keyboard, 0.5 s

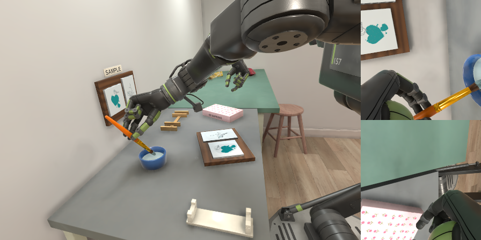R 207 222 889, -59 59 -56, 72 70 -3, 8, tips 15 30 125, 16 63 125, 7 44 75, -10 40 66, -22 39 59. L -154 219 474, -53 58 -63, 76 0 -64, 8, tips 15 -35 125, 24 -57 126, 6 -58 125, -10 -43 56, -22 -42 51. Base. Camera 341, -4 38 93, 99 11 0

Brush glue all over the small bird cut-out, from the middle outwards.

L> f18 w1 x8
